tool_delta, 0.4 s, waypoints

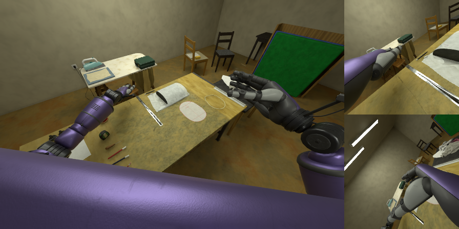R 288 323 472, -89 -3 45, 44 12 89, 168, tips 26 -19 216, 37 182 218, 7 183 219, -22 184 213, -49 181 180. L -397 809 889, 16 95 26, 29 20 -93, 52, tips 97 -182 130, 47 -251 169, 8 -269 178, -31 -253 171, -69 -211 155. Head 8 48. Camera 1712, 0 75 66, 100 0 0

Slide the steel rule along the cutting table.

R500500501500500500500t500500500 L510483605484475509501t500500500m500500500r500500501l499496494 E499500
